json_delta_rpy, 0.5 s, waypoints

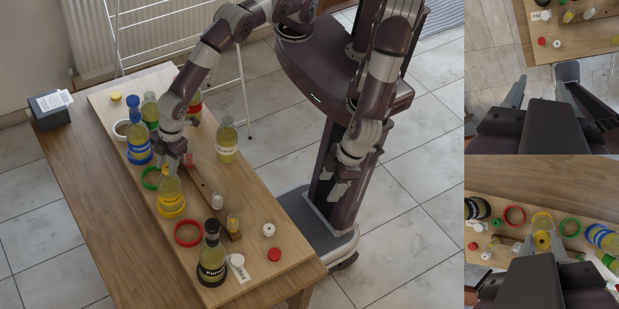R 610 4 227, 17 7 -98, 38 -93 0, 35. L 302 346 337, 19 -8 -98, -35 -94 1, 60. Base. Camera 985 925 1478, -35 -54 -77, -86 51 4

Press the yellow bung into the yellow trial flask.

{"right": {"position": {"x": -1.4, "y": -1.1, "z": -19.0}, "rotation": {"roll": 0.0, "pitch": 0.6, "yaw": 0.1}, "grip": 0.00}, "left": {"position": {"x": 0.9, "y": 0.3, "z": -0.4}, "rotation": {"roll": 0.0, "pitch": 0.1, "yaw": 0.0}}}
